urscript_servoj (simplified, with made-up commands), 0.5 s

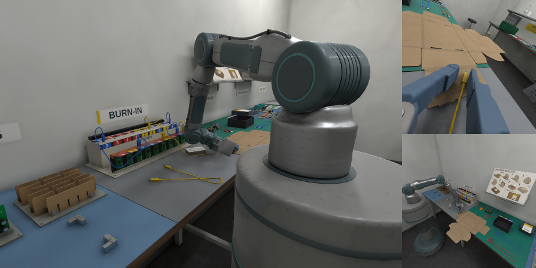R joints 30 73 85 -78 70 -30, 412 -481 823, -50 -77 -39, -86 50 10, 22. Torso joints 244. Base. Camera -19 468 1177, 54 -80 -27, -83 -56 0
servoj([0.5198, 1.2664, 1.4821, -1.3612, 1.2181, -0.5233])
rq_move(193)
set_torso([0.244])
set_base([0.000, 0.000, 0.0000])

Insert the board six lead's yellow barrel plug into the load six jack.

servoj([0.5232, 1.2654, 1.4898, -1.3774, 1.2141, -0.5118])
rq_move(255)
